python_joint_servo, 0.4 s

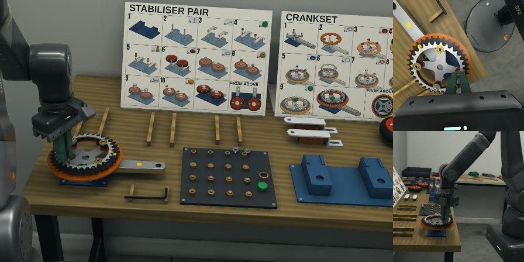R joints -1 27 112 0 41 126, 412 -58 78, 0 0 -100, -82 57 0, 8. Torso joints 478. Base. Camera -441 -231 737, 81 -11 -57, -10 -99 5
arm.servo_j([-0.018, 0.471, 1.953, 0.004, 0.714, 2.197])
arm.gripper.move(0.008)
torso.move(0.478)
base.move(0.000, 0.000, 0.000)

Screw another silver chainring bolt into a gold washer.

arm.servo_j([-0.018, 0.472, 1.954, 0.003, 0.712, 2.868])
arm.gripper.move(0.025)
